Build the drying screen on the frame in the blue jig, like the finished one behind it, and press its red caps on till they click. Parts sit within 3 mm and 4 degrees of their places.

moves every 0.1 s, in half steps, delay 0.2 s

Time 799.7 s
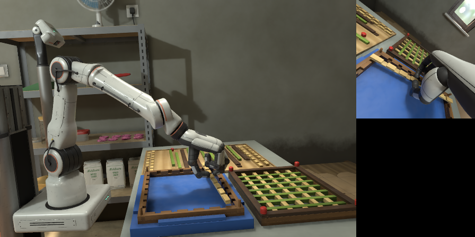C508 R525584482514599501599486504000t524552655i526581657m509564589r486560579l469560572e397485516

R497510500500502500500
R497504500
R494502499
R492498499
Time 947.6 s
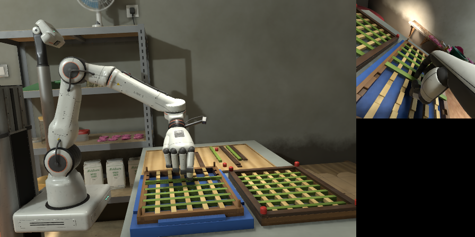C508 R504588488504599488505487401000t524552655i526581657m509564589r486561580l468560572e401486526

R498508494518502500500i502492496
R499508496517500502500
R499504498511500501500
R499500498
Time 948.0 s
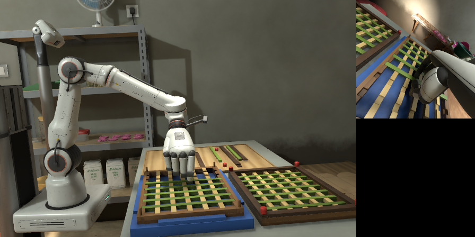C508 R504589488503600500505500400000t524552655i526581657m509564589r486561580l468560572e400486524

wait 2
Rt500504498i500496498
R499502498t500501500i500499500
Rt500499500i500501500
R497500500t500498500i500502500
R498498501t500497500i500503500
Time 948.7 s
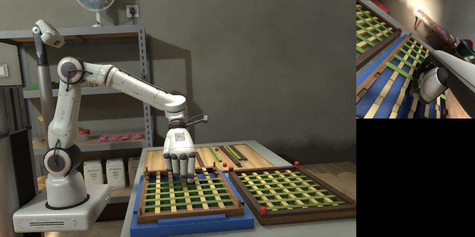C508 R504589488503600501505501400000t524551655i526581657m509564589r486561580l468560572e400486524

R498494501t500496500i500504500
R500482500500498500500t500498500i500504500m500500501r500500501l500500501
R501468504500496500500i499503500m500499507r500500504l500499502
R508460525500488500500i499501500m500497510r500499506l501498504
R514458548500480500500m500497511r500498506l502497508
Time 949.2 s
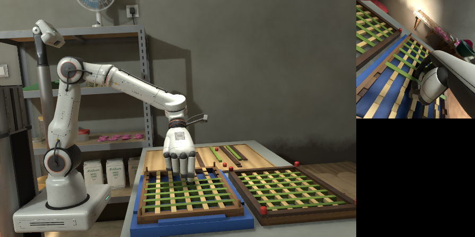C508 R504587488503600501506501400006t524547655i526586657m509564589r486561580l468560572e398485524

R520464571500472500500m500500509r500495507l501498505
R526474588500468500500m500501506r500496506l501497505
R530484595500466500500m500500503r500498505l501498504
R533486600500464500500m500500502
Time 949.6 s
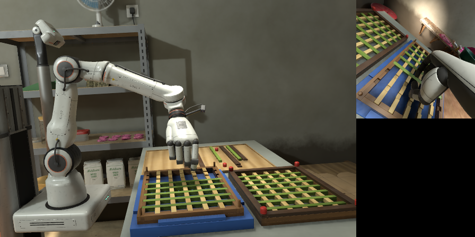C508 R509578503503600501525500403005t524547655i525586657m509561603r486556590l469556580e395485526

R532492601500464500500r500501502
R531496599503464500500r500501502l500501502
R531498599503464500500
R531500599503466500500
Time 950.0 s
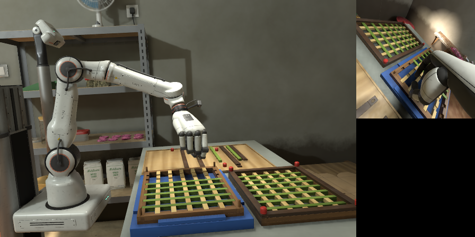C508 R516577526502600500551499414005t524547655i525586657m509561605r486557593l470555583e396485529

R531500599502466499500
R532500598502464499500
R532498601503464497500
R532500601504464499500
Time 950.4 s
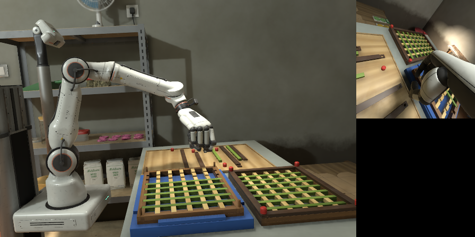C508 R522577545501600500569499428005t524547655i525586657m509561605r486557594l470556585e401486533

R532500598503464500500
R531500599502464499500
R532502601502464499500
R532504601503464497500
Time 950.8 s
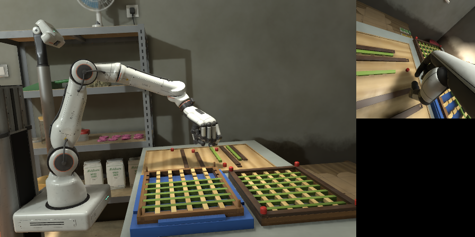C508 R529577567500600500586499449005t524547655i525586657m509561605r486557594l470556585e407489538

R532508598503466497500
R531514597503466497500
R531524597502464499500
R527534589503466500500
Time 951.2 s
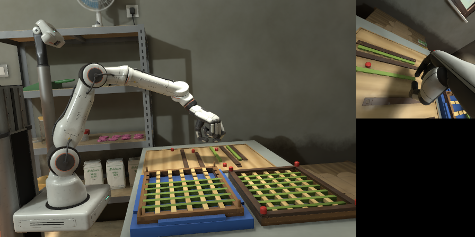C508 R536578590501600499596499473005t524547655i525586657m509561605r486557594l470556585e415493545

R521544566504470499500
R516550547503474497500
R508546525503484497500
R502538509503490497500
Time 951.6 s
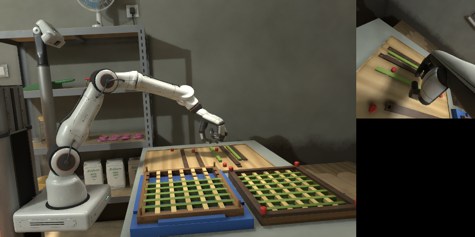C508 R541588609500600499600500500005t524547655i525586657m509561605r486557594l470556585e422499551

R500522500
R500506497
hold
hold
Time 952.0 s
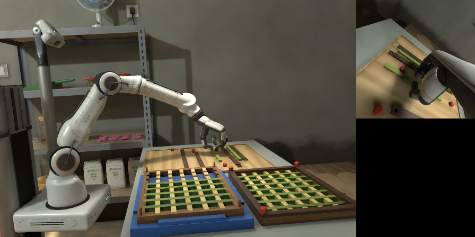C508 R542593610501600500600499505005t524547655i525586657m509561605r486557594l470556585e424500552

R497506497503498500500
R496516495
R498518494
R499512498
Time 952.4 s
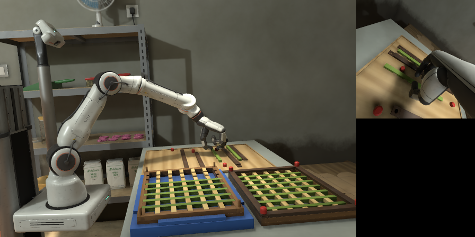C508 R542595610501600501600499505005t524547655i525586657m509561605r486557594l470556585e424500551

R499506498
hold
hold
Rt500503500i500497500
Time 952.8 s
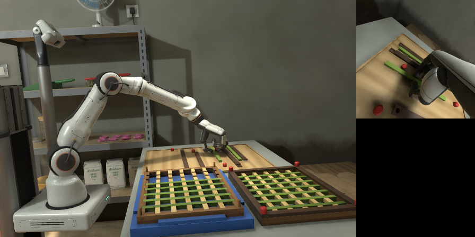C508 R542598610501600501600499505005t524547655i525586657m509561605r486557594l470556585e424500552

Rt500505500i500494500
hold
Rt500504500i501494500
Rt500500499i500498498
Rt501502498i501496497m500500498r500500497l501500498
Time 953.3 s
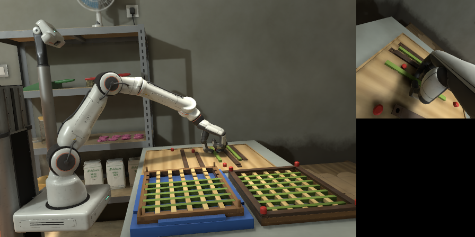C508 R542597610501600501600499505000t524551655i526582658m509561605r486557594l470556585e424500552

Rt501505496i501494495m500500495r500500496l501501496
Rt501504498i501496498r500500496
Rt501505498i501496499m500500495r500500496l501501496
Rt501506498i501495499m500500496r500500496l500501497
Ri501494498m500500496r500500496l500501497
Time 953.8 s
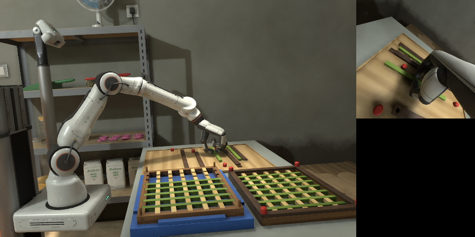C508 R542598610501600501600499505000t525551654i526581656m509561600r486557590l470556581e424500552

Rt501508497m500500496r500501496l500501497
Ri501493497m500500496r500501496l500501497
R499496498m500500496r500501496l500501497
R499484498m500501496r500501496l500501497
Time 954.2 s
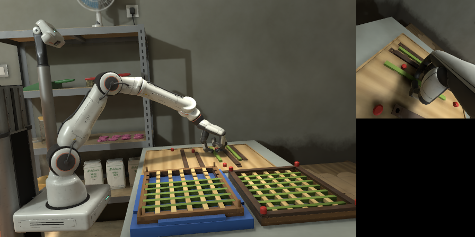C508 R542597610501600501600499505000t525551655i526580657m509562594r486558585l470558576e424500552

R497466497
R495446491500508497500m500502498r499502498l500501498
R493434482500518497500
R485432460500526497500
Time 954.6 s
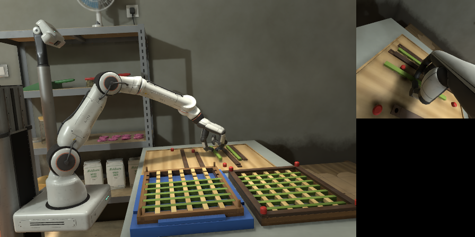C508 R542591609502600501600498503000t525551655i526580657m509563590r486559581l469559573e422498551

R476436437499532498500m500501499r500502499
R470452421499534498500
R467468410497536497500
R466482406496536498500
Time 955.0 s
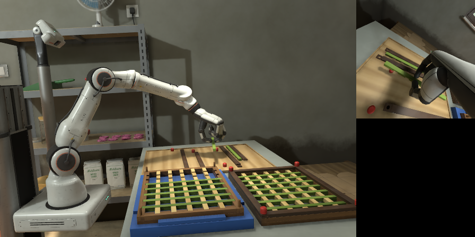C508 R537578597504600501598496480000t525551655i526580657m509564589r486561580l469560573e414493546

R465488404496536498500
R465496404497536500500
R463498403497536500500
R463498403494536499500
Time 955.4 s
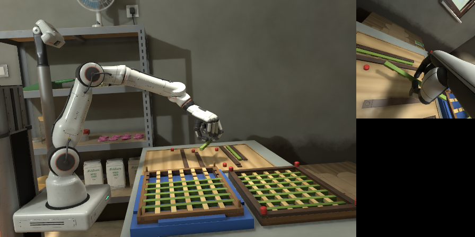C508 R530576576506600500589494454000t525551655i526580657m509564589r486561580l469560572e406488539

R463498403494536499500
R463500403494538499500
R465500404497536500500
R465498404496536501500
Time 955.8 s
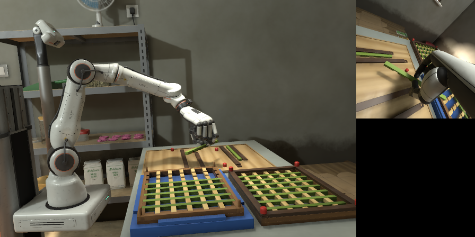C508 R524576558507600497575492435000t525551655i526580657m509564589r486561580l469560572e400486535

R465498402494538499500
R466500403494538499500
R465500404496536501500
R466500406496536501500
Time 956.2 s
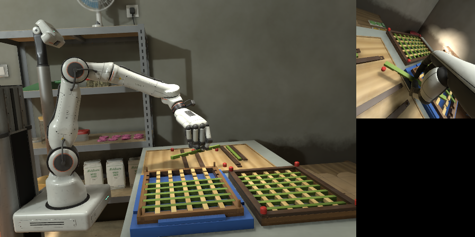C508 R517576537507600493554490417000t525551655i526580657m509564589r486561580l469560572e397485531

R466502406494536499500
R466508406493536501500
R467510408494536502500
R471516418496532501500
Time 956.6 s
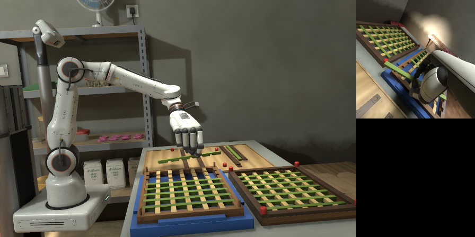C508 R509576516505599490530489405000t525551655i526580657m509564589r486561580l469560572e395485529

R476520437496526501500
R483526457496520501500
R492528478496512501500
R497520490
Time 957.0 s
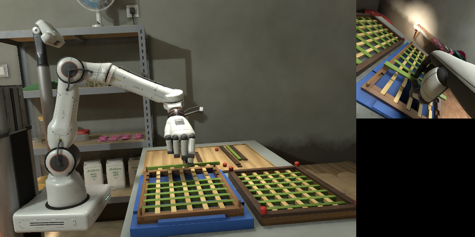C508 R504580500502599487509487401000t525551655i526580657m509564589r486561580l469560572e398485527

hold
R499498498500500500500
hold
hold
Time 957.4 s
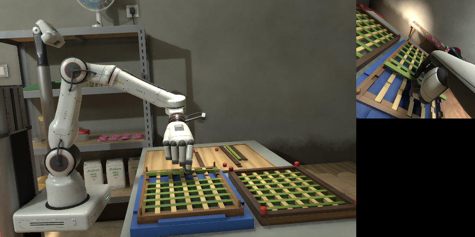C508 R503583498501599486505486401000t525551655i526580657m509564589r486561580l469560572e400486528

R497508500502500496500
R496516498503502495500
R495516497
R497510497
R498504501
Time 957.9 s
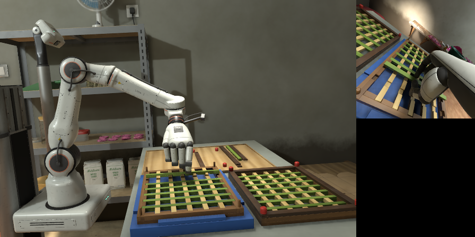C508 R503586498504599487504487401000t525551655i526580657m509564589r486561580l469560572e400486527

R498502504t502509495i501494497
R498502507
R498502507
hold
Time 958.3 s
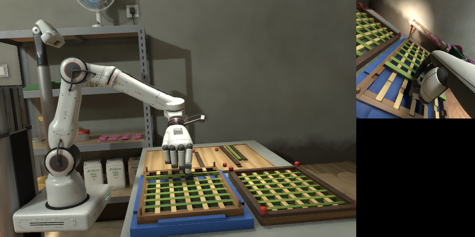C508 R503587499504599487504487401000t525551655i526580657m509564589r486561580l469560572e400486528

R500502500502500499500
R499504498508500501500
R497506497516500500500
R498508494518500500500t501507497i501492497
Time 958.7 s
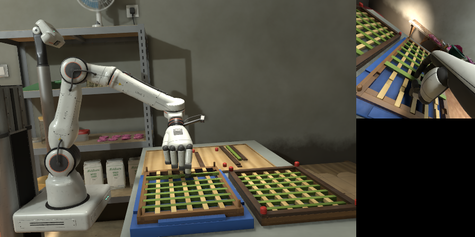C508 R503588499504599488504488401000t525552654i526581657m509564589r486561580l469560572e400486527

R498508494517500502500
R499504496511500501500
hold
hold
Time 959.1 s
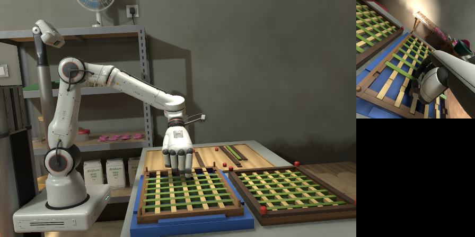C508 R503590499503600501505501400000t525551654i526581657m509564589r486561580l469560572e399485526

R498502501t501506497i501495497
Rt500502499i500498499
Rt500499500i500501500
Rt500498500
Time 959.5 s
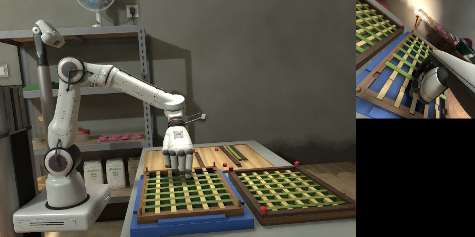C508 R503590499503600501505501400000t525551654i526581657m509564589r486561580l469560572e399485526

R499500498t500497500i500502500
R499496498t500497500i500503500
R500484500t500497500i499505500
R500468503499496498500t500499500m500499503r500499502l500499502
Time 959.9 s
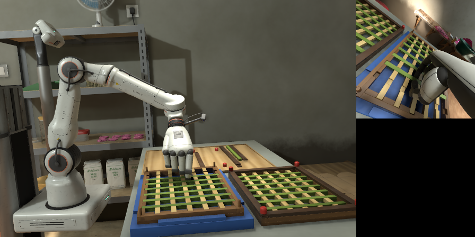C508 R503589499503600501504501400003t525549654i526583657m509564589r486561580l469560572e399485526

R507454512499490498500m500498509r500496505l501497504
R519444526500484500500t500498500i500502500m500497511r500495507l501497508
R534446547498476501500t499493500i499507499m500498510r500498508l501499504
R545456564497472500500t499487501i499512499m499500507r500500506l500500502
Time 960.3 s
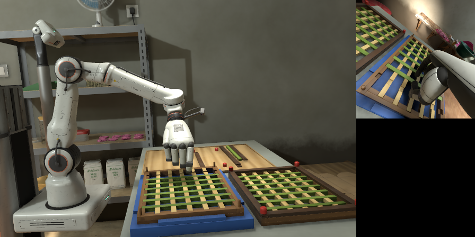C508 R506579504503600501514501401006t525547654i525587657m509562599r486557586l469556578e396485526

R555468576497470500500t498484505i498515504m500500503r500500503l500500502
R558478579499470498500t495484513i497516515m500501503r500500503
R559486584499470498500t498485519i498512520m500500502r500500503
R558490582499470498500t501491516r500500503l501500502
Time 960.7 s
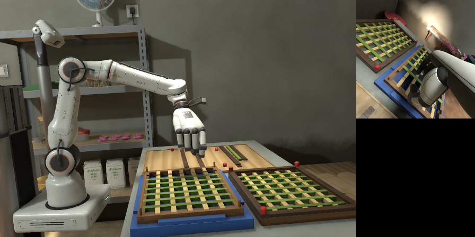C508 R516573518503600499533498406031t522531660i523604663m509562603r486557590l469557580e400486529

R561494582500470497500r500500502l501500502
R561498582500470497500t501500502i500503502l501500502
R559500584499470496500t502500500l500499502
R558498582499470496500t502497501
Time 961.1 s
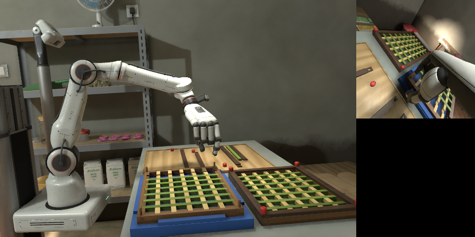C508 R530572537503600498554496416043t523522676i522611677m509562605r486557593l470556583e409489534

R559498584502468496500t500497501
R558500579502470496500t497498501l501500501
R559498581501470494500t497500500
R559498581501470494500
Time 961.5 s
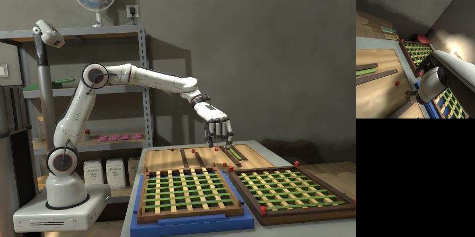C508 R543572555505600497572495430047t523519677i521614678m509562605r486557594l469555584e417493540

R559498581502470496500
R559500581502470496500
R559500581501470494500
R559502581501468494500
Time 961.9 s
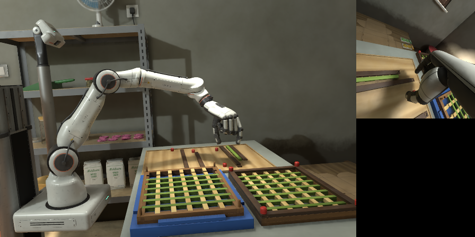C508 R558572576507600497587493451047t521519677i521614678m509562605r486557594l470556585e427500546

R559506581502468496500
R559510581503470495500
R557518578503472495500
R556526573503472495500
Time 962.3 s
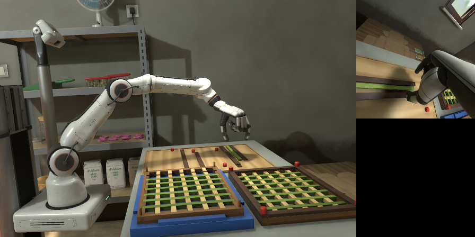C508 R569573592509600498595491470047t521519677i521614678m509562605r486557594l470556585e437511553

R544536557503474495500
R532540541503478495500
R518538522503486495500
R509534508502492496500
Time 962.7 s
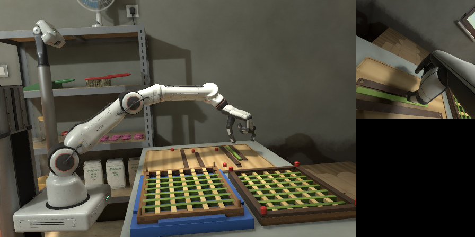C508 R579582607511599500599489490047t521519677i521614678m509562605r486557594l470556585e446523558

R503518497
R500506497
hold
hold
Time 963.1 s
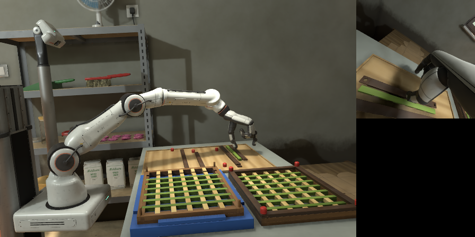C508 R580586607512599500599488493047t521519677i521614678m509562605r486557594l470556585e446524558

R496506495503500500500
R493516495504500499500
R495518497
R499510498
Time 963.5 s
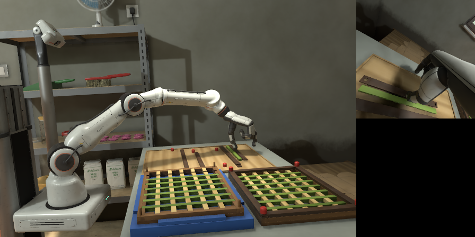C508 R580588607512599502599488492047t521519677i521614678m509562605r486557594l470556585e446523557

R507502499
R513498500
R517498499
R517498499
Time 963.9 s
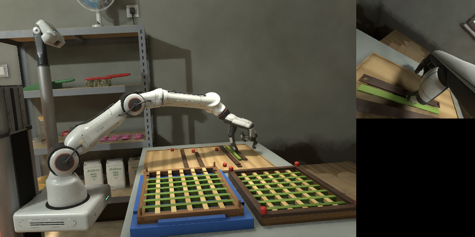C508 R582590607512599502599488492047t521519677i521614678m509562605r486557594l470556585e447525558

R518498500
R516498500
R507494499
R500490497
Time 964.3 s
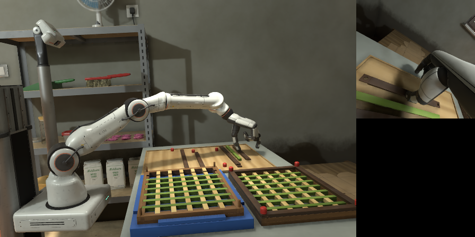C508 R586590607512599502599488492047t521519677i521614678m509562605r486557594l470556585e451531559

R499480498
R499472498
R499478498
hold
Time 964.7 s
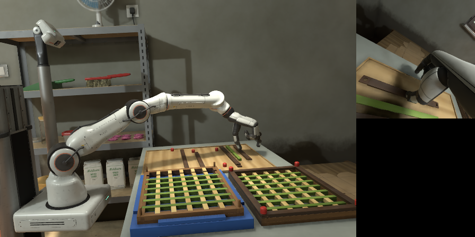C508 R586585607513599502599488492047t521519677i521614678m509562605r486557594l470556585e451532559

hold
hold
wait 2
R496496498
R496494498
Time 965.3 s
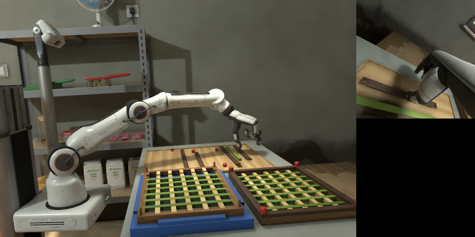C508 R586586607513599502599488492047t521519677i521614678m509562605r486557594l470556585e451532559

hold
hold
hold
R482498494500498503500
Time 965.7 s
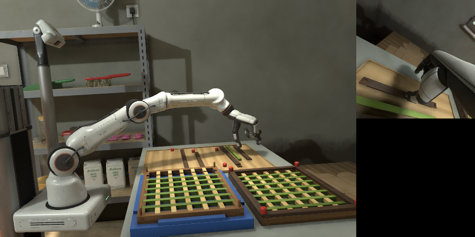C508 R586585607513599502599488492047t521519677i521614678m509562605r486557594l470556585e451532559

R463496487499494506500
R445492481499490508500
R430494478500486513500
R416498474500484516500
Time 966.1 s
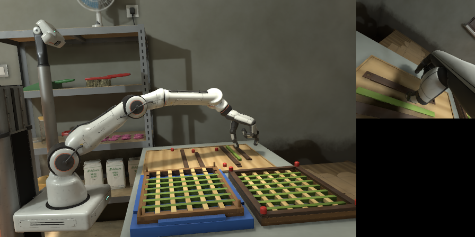C508 R579585605509600502600491497047t521519677i521614678m509562605r486557594l470556585e446522556

R408498470498484517500
R413496474497484518500
R424498477498486517500
R442500483499490514500
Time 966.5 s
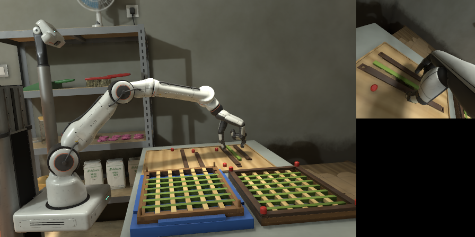C508 R558585599497600501599503510047t521519677i521614678m509562605r486557594l470556585e434507549

R459502488498492510500
R478502492
hold
hold
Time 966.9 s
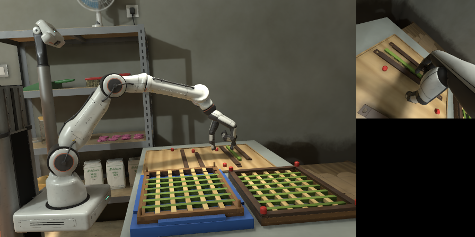C508 R550586597492600500599508515047t521519677i521614678m509562605r486557594l470556585e429502546

hold
R499508498
R499518496500500503500
R499520496
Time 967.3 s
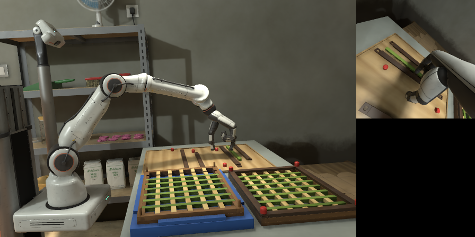C508 R550587597491600500599509515047t521519677i521614678m509562605r486557594l470556585e430502547

R499512498
R489502499
R480500498
R476498496
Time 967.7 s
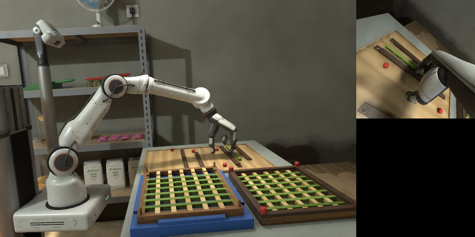C508 R549590597490600500598510515047t521519677i521614678m509562605r486557594l470556585e431503547

R476498496i500499500
R486496499
R496490498
R499480498
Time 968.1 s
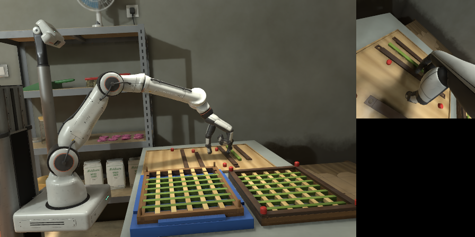C508 R546590596490600500598509515047t521519677i521614678m509562605r486557594l470556585e427500546

R499472498
R497478500
hold
hold
